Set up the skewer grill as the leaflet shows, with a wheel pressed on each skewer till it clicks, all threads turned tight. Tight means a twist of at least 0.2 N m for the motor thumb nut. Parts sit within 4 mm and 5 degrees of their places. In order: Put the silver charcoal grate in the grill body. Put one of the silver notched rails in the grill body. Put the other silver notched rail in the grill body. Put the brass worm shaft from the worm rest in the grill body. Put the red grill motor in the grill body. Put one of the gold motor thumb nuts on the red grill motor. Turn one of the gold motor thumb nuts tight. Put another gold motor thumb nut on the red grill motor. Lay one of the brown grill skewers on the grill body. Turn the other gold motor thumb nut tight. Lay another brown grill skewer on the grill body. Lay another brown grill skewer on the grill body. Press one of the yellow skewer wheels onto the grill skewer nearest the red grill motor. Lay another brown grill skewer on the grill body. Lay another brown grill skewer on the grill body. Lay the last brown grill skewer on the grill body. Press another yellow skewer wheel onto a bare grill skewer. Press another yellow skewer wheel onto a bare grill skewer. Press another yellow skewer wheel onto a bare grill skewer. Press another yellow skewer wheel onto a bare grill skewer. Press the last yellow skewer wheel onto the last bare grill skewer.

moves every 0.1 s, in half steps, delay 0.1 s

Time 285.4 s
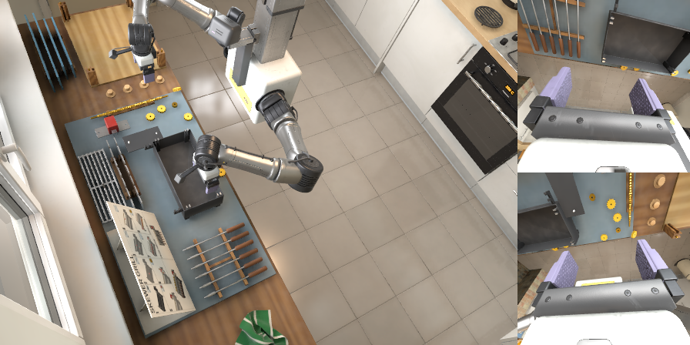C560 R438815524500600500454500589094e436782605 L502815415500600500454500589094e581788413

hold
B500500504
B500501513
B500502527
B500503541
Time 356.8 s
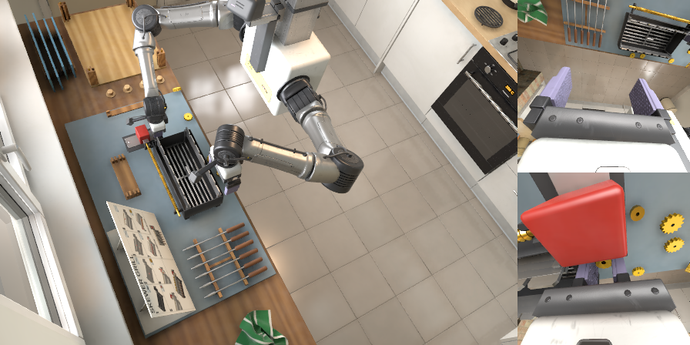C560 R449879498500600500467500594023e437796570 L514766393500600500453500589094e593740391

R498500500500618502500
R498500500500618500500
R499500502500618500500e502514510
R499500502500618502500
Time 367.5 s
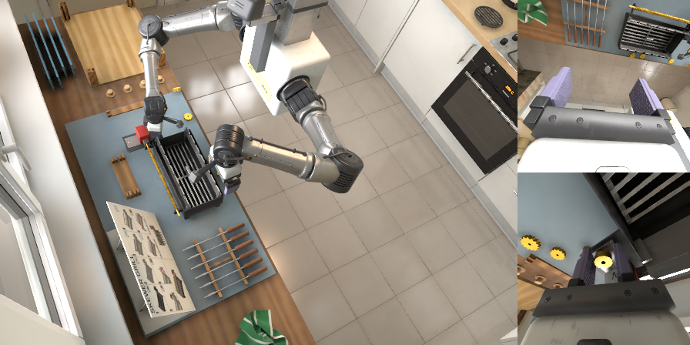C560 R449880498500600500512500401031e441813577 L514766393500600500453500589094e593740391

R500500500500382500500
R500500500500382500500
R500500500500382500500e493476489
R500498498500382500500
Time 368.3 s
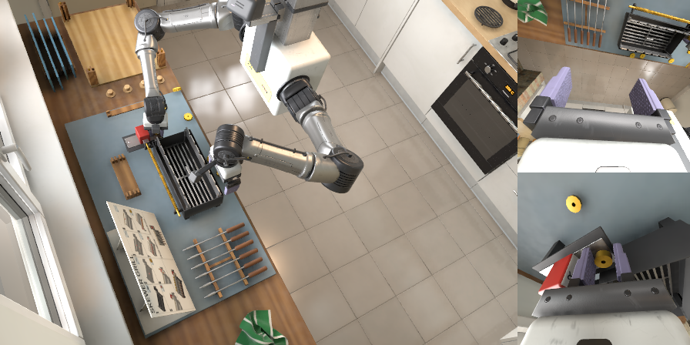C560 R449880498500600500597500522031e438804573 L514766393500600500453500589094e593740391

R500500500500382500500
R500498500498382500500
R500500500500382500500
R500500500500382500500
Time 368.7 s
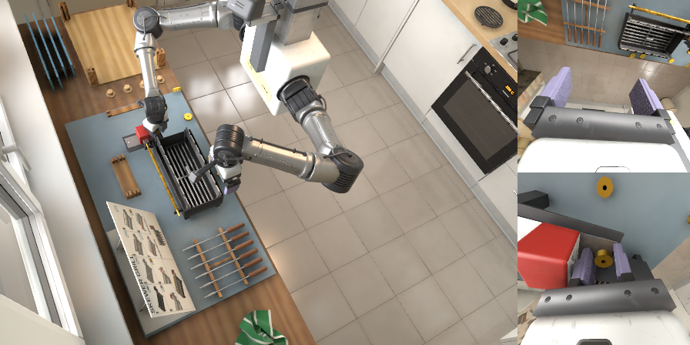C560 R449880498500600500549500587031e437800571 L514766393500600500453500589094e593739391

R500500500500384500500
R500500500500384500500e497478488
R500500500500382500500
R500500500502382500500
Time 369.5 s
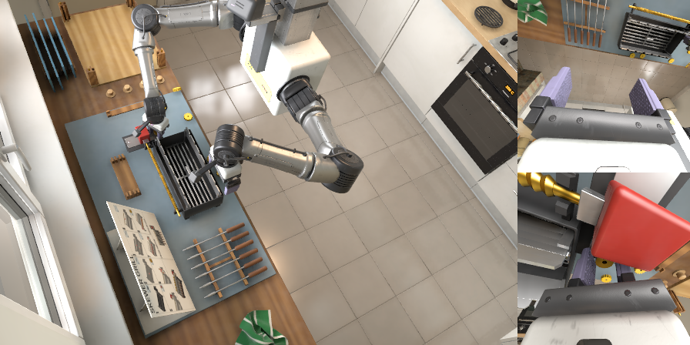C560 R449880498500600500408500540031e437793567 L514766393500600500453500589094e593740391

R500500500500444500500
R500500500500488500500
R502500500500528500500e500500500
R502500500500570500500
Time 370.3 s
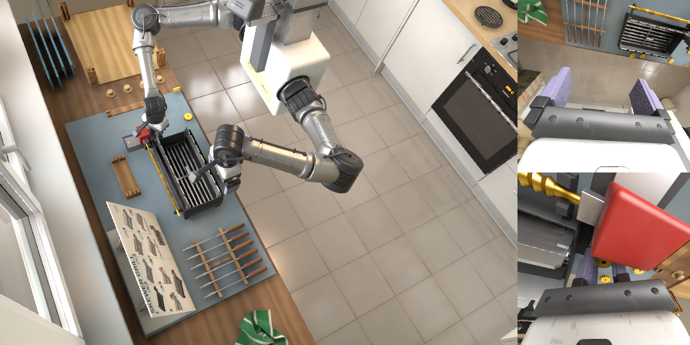C560 R449879498500600500418500557023e437793568 L514766393500600500453500589094e593740391

R502500500500620500500
R502500500500620500500e502516508
R504500499500620500500
R504500499500618500500
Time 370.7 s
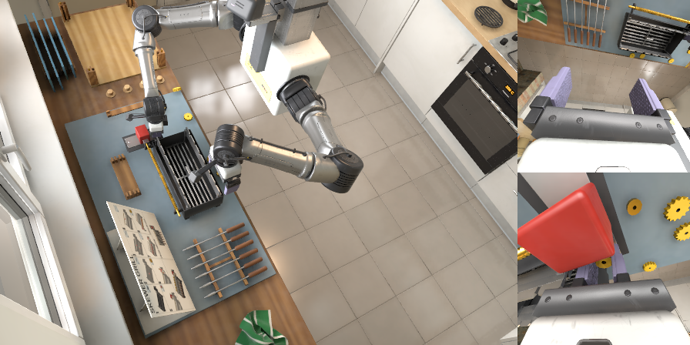C560 R449880498500600501487499599023e437797570 L514766393500600500453500589094e593740391

R504500499500618500500
R504500499500620500500e502516510
R503500497500620500500
R503500497500618500500
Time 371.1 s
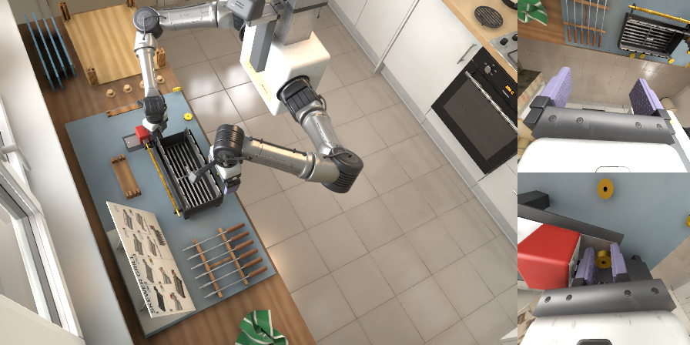C560 R449880498500600500565499576023e437801572 L514766393500600500453500589094e593740391

R501500498500618500500
R501500498500620500500
R501500498500620502500e505520505
R501500498500618502500
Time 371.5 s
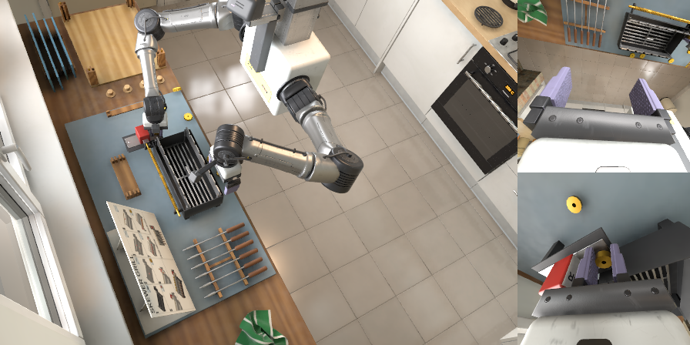C560 R449880498500600500600500503023e438805574 L514766393500600500453500589094e593740391

R501500498500618500500
R501500498500618500500
R500500498500620502500e506518507
R500500498500620502500
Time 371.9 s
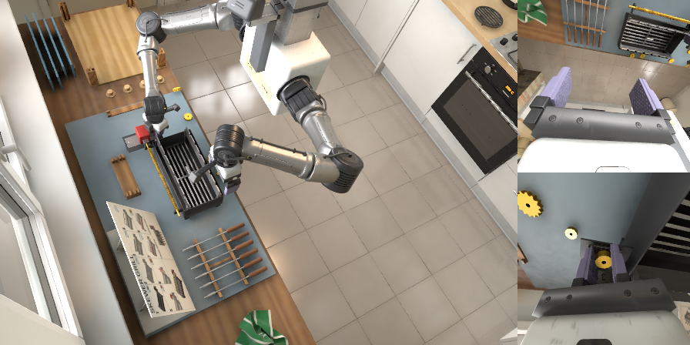C560 R449880498501600501570500428023e440810575 L514766393500600500453500589094e593740391

R500500498500618502500
R500498498500618502500
R500498498500618502500
R500498498500618502500e509522504
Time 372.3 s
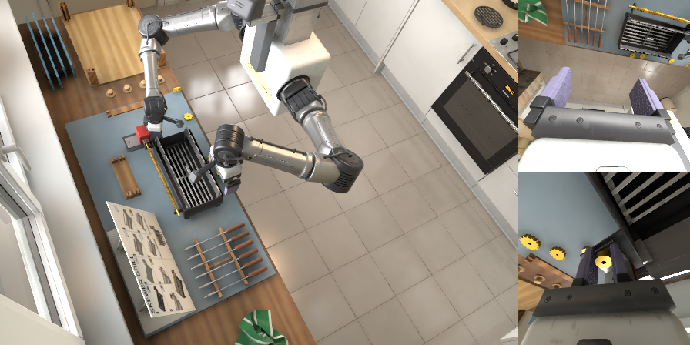C560 R449880498500600500492500400023e441814577 L514766393500600500453500589094e593740391

R500498500500614500510
R500498500500600500508
R500498500500582500500
R500498500500548500500
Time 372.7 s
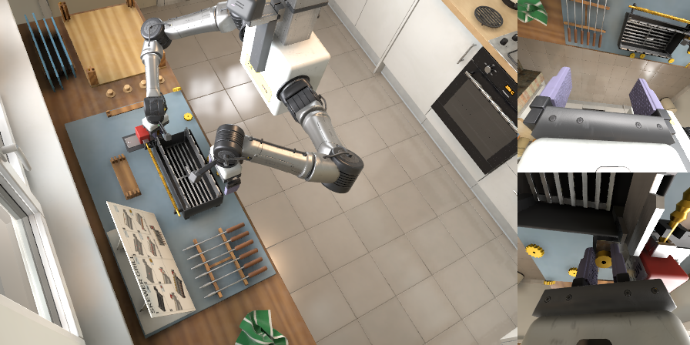C560 R449880498500600500424500435023e444820578 L514766393500600500453500589094e593739391

R500500500500518500500
hold
hold
hold
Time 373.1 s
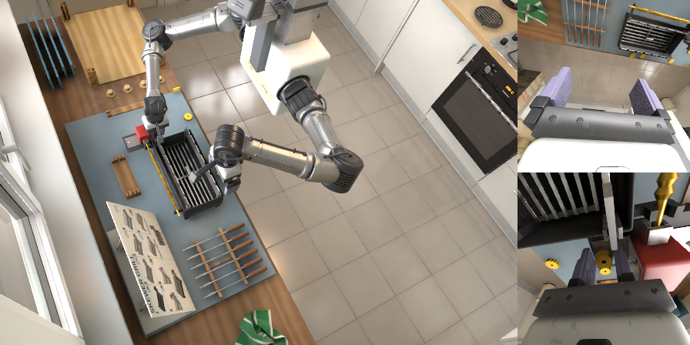C560 R449880498500600500412500453031e444821578 L514766393500600500453500589094e593739391

hold
R500500500500470500500
R500500500500438500500
R500500500500410500500e487472497
R500500500500394500500
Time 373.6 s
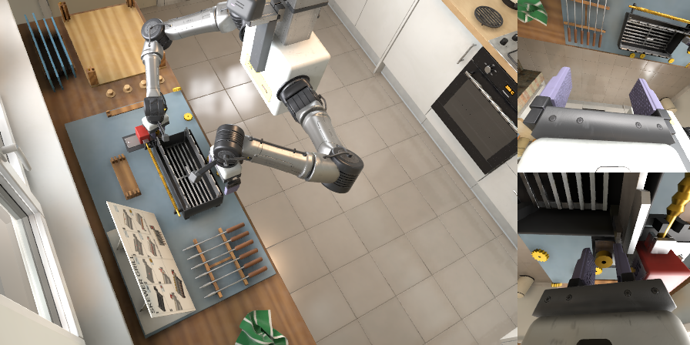C560 R449880498500600500429500430031e444820578 L514766393500600500453500589094e593739391

R500498500500384500500
R500500500500382500500
R500500500500382500500
R500500500500382500500
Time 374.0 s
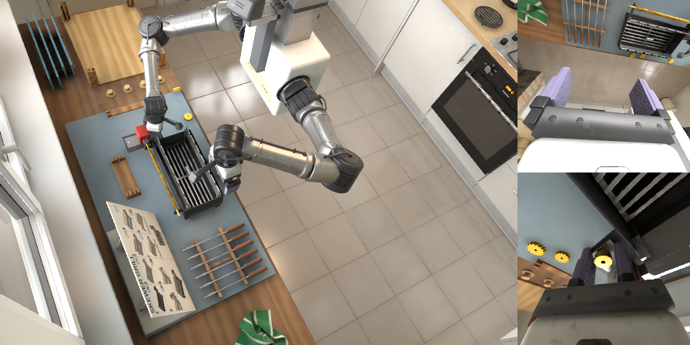C560 R449880498500600500502500400031e441814577 L514766393500600500453500589094e593740391

R500498500500382500500e489470490
R500500500500382500500
R500500500500384500500
R500500500500384500500
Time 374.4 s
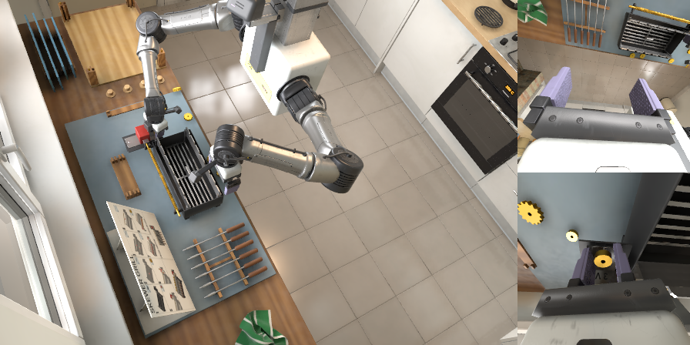C560 R449880498500600500576500435031e440809575 L514766393500600500453500589094e593740391

R500500500500382500500
R500498500500382500500
R500500500502382500500e495476487
R500500500502382500500
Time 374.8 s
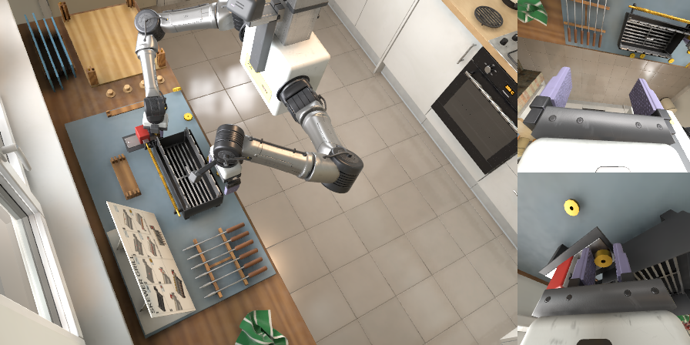C560 R449879498500600500599500512031e438805574 L514766393500600500453500589094e593740391

R500500498500382498500
R500500500500382498500
R500500502500384500500e496476491
R500500500500382500500
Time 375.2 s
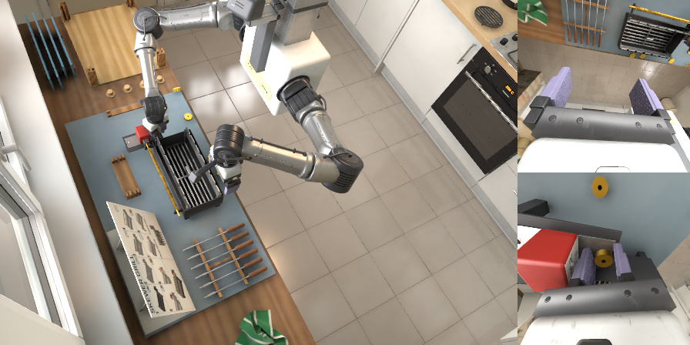C560 R449880498500600500558500582031e438801572 L514766393500600500453500589094e593740391

R500498500500382500500
R500500500500382500500
R500500500500382500500
R500500500502384500500
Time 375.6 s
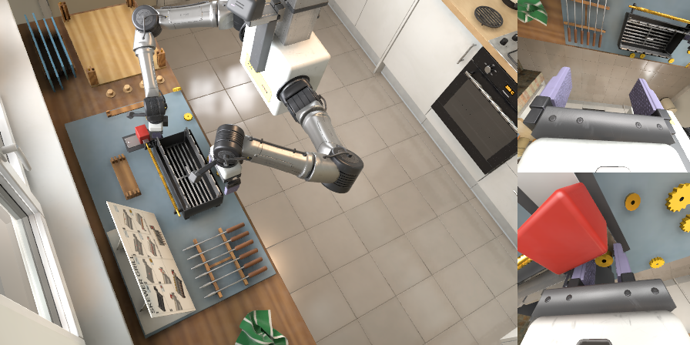C560 R449880498500600500478500598031e437797570 L514766393500600500453500589094e593740391

R500500500500384500500
R500500500500382500500e499478486
R500500500500382500500
R500498498500386500483
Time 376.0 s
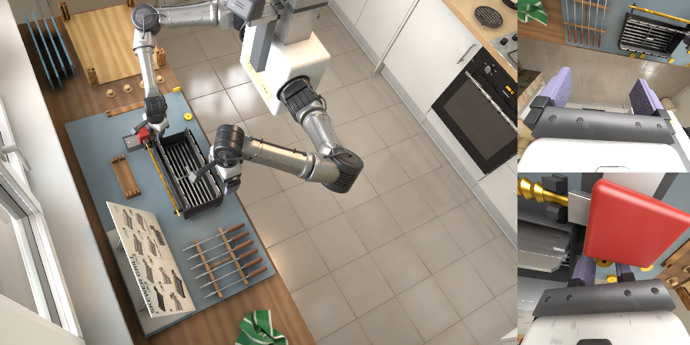C560 R450880498500600500413500549031e437793568 L514766393500600500453500589094e593740391

R500500500502412500500
R500500502502446500500
R500500500500490500500
R502500500500526500500
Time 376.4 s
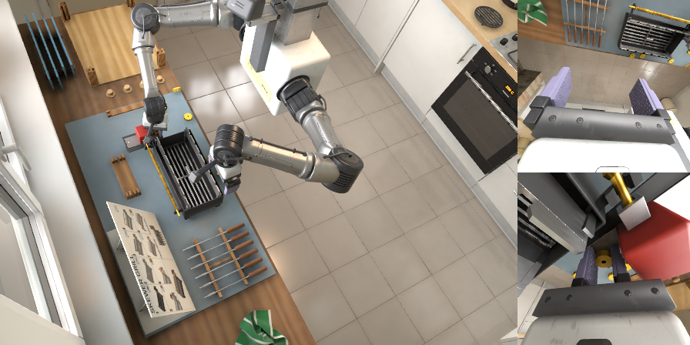C560 R449880498500600501400500498024e436791566 L514766393500600500453500589094e593740391

R502500500500566500500
R502500500500596500500
R502500500500612500500
R502500500500616500500e500512510
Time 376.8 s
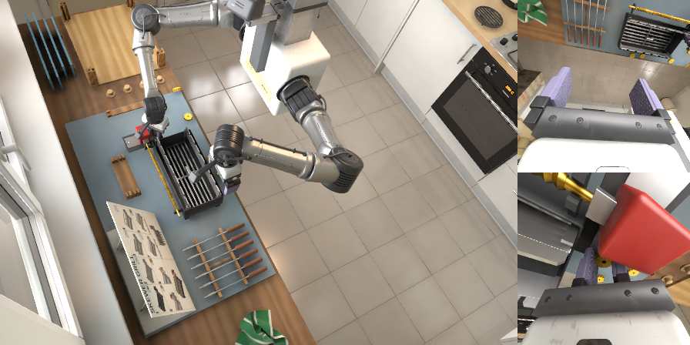C560 R449880498500600501412499547023e437793567 L514766393500600500453500589094e593740391

R502500500498616500500
R502500500498614500500
R502500500500614500500
R502500500500614500500e501512506
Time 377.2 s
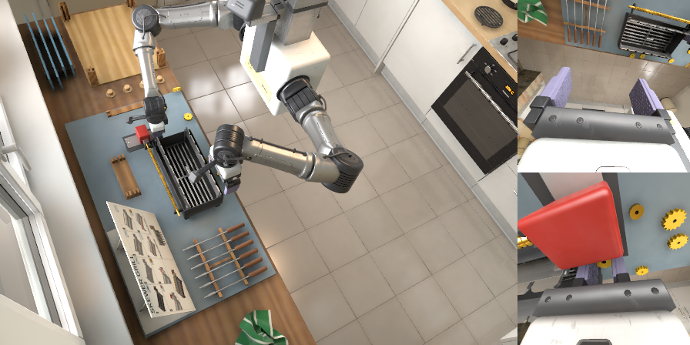C560 R449880498500600500473500596023e437796569 L514766393500600500453500589094e593740391

R502500500500614500500
R502500500500614500500
R502500500500614500500
R501500498500614500500
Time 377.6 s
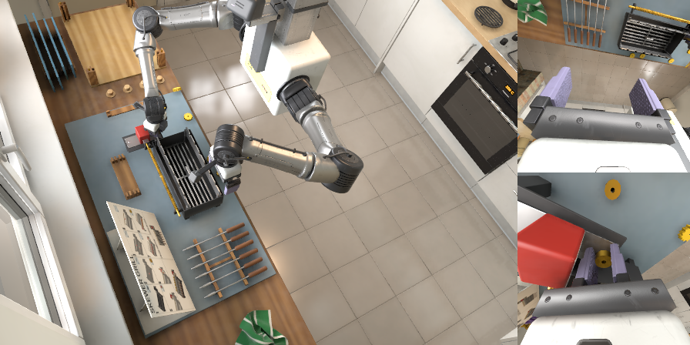C560 R449880498500600500551500586023e437799571 L514766393500600500453500589094e593740391

R501498498500614500500
R501498498500614500500e503516505
R501498498500614500500
R501498498500612500500
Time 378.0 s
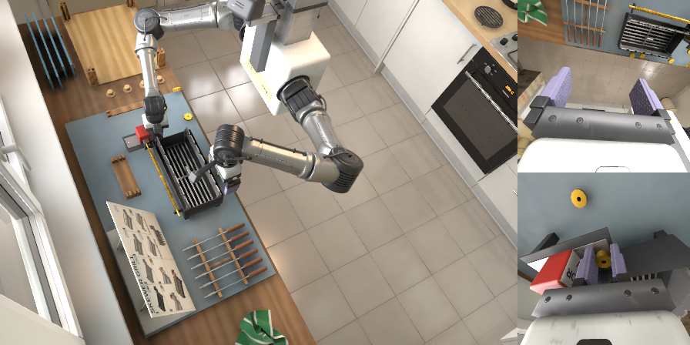C560 R449880498500600500598500522023e438803573 L514766393500600500453500589094e593740391

R501498498500614500500
R501498498500614500500
R501498498500614500500e505518505
R501498498500614500500
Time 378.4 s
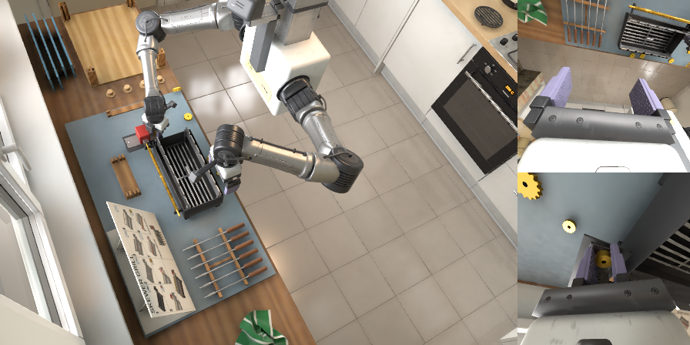C560 R449880498500600500583500445023e439808575 L514766393500600500453500589094e593740391

R500498498500612500500
R500498498500612500500
R500498498500614500500
R500498498500610500500e507518502
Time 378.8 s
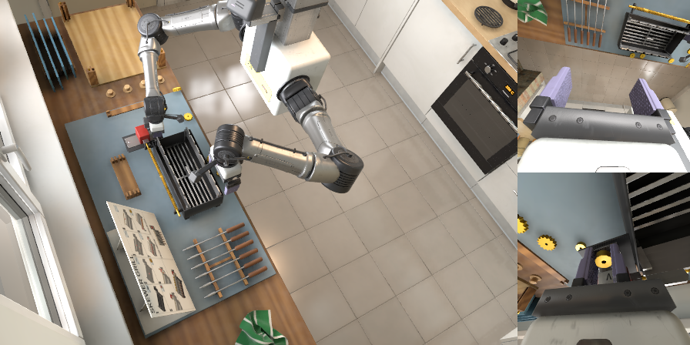C560 R449880498500600500519500402023e441812576 L514766393500600500453500589094e593740391

R500498498500592500500
R500498498500572500500
R500498500500552500500
R500498500500538500500
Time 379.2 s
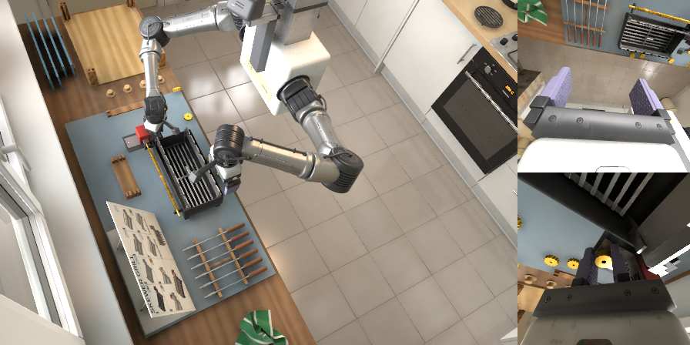C560 R449880498500600500458500409024e442816577 L514766393500600500453500589094e593739391

R500498500500522500500
hold
hold
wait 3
R498498500
